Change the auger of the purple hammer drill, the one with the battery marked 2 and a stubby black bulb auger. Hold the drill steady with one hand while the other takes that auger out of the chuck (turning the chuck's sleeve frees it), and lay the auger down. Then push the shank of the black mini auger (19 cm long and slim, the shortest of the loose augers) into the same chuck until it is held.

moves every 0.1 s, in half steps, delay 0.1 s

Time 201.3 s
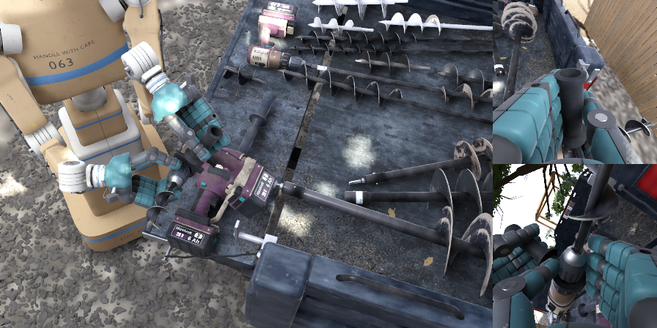C560 R456819424600497505505588453042t500463680i543531684m514531684r486531684l457531684e345861480 L478793434562545436447465423022t500521694i543473697m514473697r486473697l457473697e433841500

R498498504486490467500 Lt501411443i499561477m499561477r501561476l501561476
R498498504486490465500 Lt501411444i499561477m499561477r501561476l501561476
R500498504488490465500 Lt501411443i499561477m499561477r501561476l501561476
R500496504488492467500 Lt501411444i499561477m499561477r501561476l501561476
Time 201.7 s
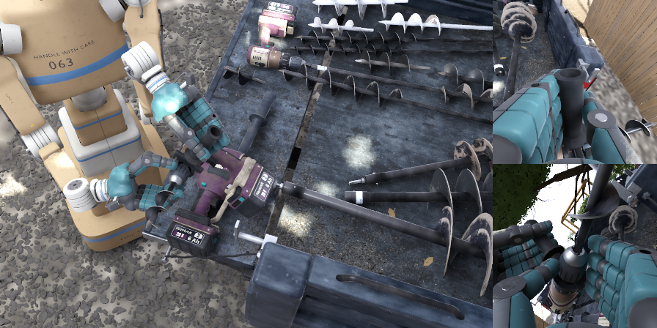C560 R456820423596476512527581447042t500463680i543531684m514531684r486531684l457531684e344861479 L478793434562546436446465423022t500521694i543473697m514473697r486473697l457473697e433841500

R500496504488492467500 Lt501411443i499561477m499561477r501561476l501561476
R500496504488490467500 Lt501411444i499561477m499561477r501561476l501561476
R500496502486490467500 Lt501411443i499561477m499561477r501561476l501561476
R500496502486492467500 Lt501411444i499561477m499561477r501561476l501561476
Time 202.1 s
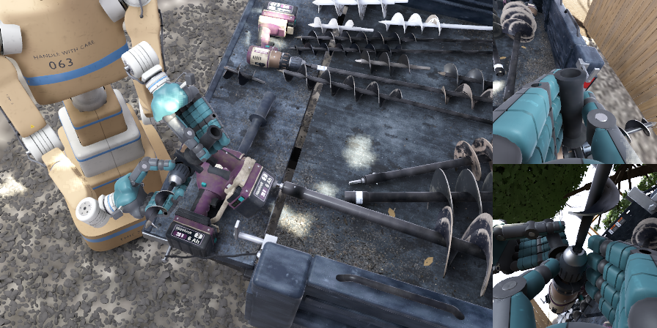C560 R457821423585452522551565444042t500463680i543531684m514531684r486531684l457531684e348856472 L478793434561546436446465423022t500521694i543473697m514473697r486473697l457473697e433841500

R500494504488492467500 Lt501411443i499561477m499561477r501561476l501561476
R496492506491494478500 Lt501411444i499561477m499561477r501561476l501561476
Lt501411443i499561477m499561477r501561476l501561476
Lt501411444i499561477m499561477r501561476l501561476
